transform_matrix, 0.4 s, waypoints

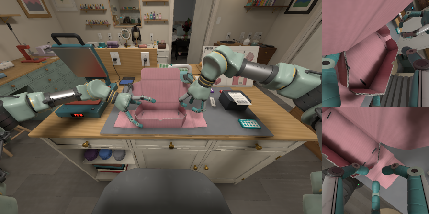R 514 -132 963, 17 20 -97, 16 -97 -17, 34, tips 0 -25 132, 22 12 133, -21 14 133. L 511 87 937, 6 -85 -53, -5 -53 85, 142, tips 0 75 147, 72 -38 144, -72 -37 145. Base. Head 1 41. Camera 110 2 1311, 75 1 -66, 2 -100 0
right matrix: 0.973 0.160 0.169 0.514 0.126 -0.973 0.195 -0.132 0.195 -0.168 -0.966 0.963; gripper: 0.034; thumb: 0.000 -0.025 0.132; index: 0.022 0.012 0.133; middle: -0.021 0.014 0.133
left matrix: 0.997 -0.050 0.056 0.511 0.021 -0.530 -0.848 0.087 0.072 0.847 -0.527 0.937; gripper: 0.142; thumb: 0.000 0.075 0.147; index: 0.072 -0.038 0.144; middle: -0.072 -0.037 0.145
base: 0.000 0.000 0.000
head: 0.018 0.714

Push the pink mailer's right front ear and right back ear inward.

right matrix: 0.976 0.053 0.211 0.517 0.016 -0.984 0.175 -0.135 0.217 -0.168 -0.962 0.930; gripper: 0.044; thumb: 0.000 -0.030 0.132; index: 0.026 0.015 0.133; middle: -0.026 0.016 0.133
left matrix: 0.997 -0.046 0.058 0.511 0.025 -0.528 -0.849 0.087 0.070 0.848 -0.525 0.935; gripper: 0.127; thumb: 0.000 0.075 0.146; index: 0.033 -0.035 0.149; middle: -0.032 -0.034 0.149
